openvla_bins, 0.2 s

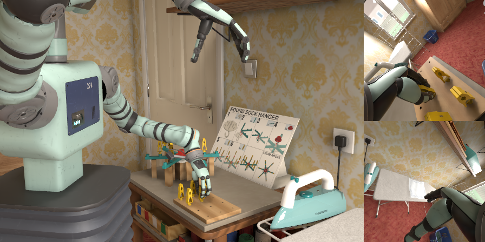R 74 -127 749, 3 98 20, 98 1 -20, 81, tips 13 -10 103, 18 89 104, 3 90 105. L 66 248 1282, 3 98 20, -53 -16 83, 9, tips 13 -28 105, 18 -50 105, 3 -49 106. Base. Camera 567, -3 -98 -20

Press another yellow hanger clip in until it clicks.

128 128 128 128 128 128 255 128 128 128 128 128 128 128 128 128 131 119 128 128 128 128 0 130 120 125 128 133 126 128 131 127 128 128 128
